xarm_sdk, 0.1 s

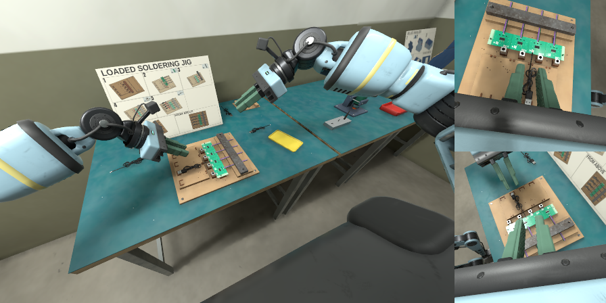R 579 -224 219, 19 74 -65, 97 -25 1, 17. L 578 -30 105, 2 -73 -69, -100 -3 0, 19. Base. Head -23 46. Camera 213 -30 448, 64 -27 -72, -38 -92 0
right.set_servo_cartesian([578.8, -224.3, 218.6, 179.5, -49.6, 75.9])
right.set_gripper_position(129)
left.set_servo_cartesian([577.9, -30.0, 105.5, -179.8, -46.5, -88.5])
left.set_gripper_position(144)
base.move(0.0, 0.0, 0.0)
head.move(-22.6, 46.0)

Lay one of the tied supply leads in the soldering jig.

right.set_servo_cartesian([579.3, -225.0, 218.2, 179.6, -49.6, 75.8])
left.set_servo_cartesian([578.3, -30.7, 105.2, -179.9, -46.4, -88.4])
base.move(9.9, -26.2, -0.9)
